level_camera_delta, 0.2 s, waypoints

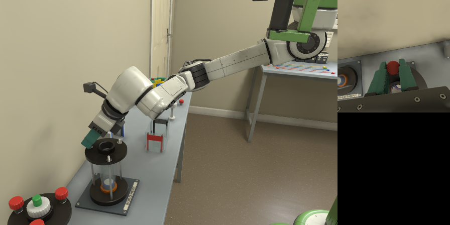R -205 419 611, -57 82 9, 16 0 99, 24. Base. Camera 619, 2 46 89, 100 -5 0

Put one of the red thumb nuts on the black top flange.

R500500500500500500494 B500500500
